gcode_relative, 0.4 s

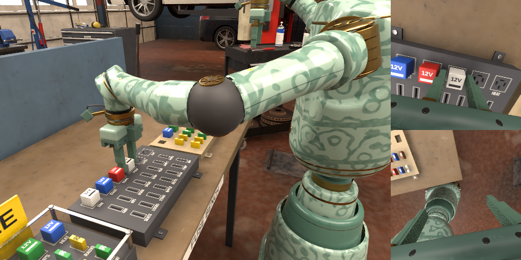R 331 -241 300, 0 0 -100, 0 -100 0, 110. L 548 371 59, 0 0 -100, 0 -100 0, 36. Base. Camera 172 838 427, 33 -84 -43, -93 -36 -1

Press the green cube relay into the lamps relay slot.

T2 G91 G1 X0.6 Y-0.5 Z11.3 A0.0 B0.0 C0.0 S35.7
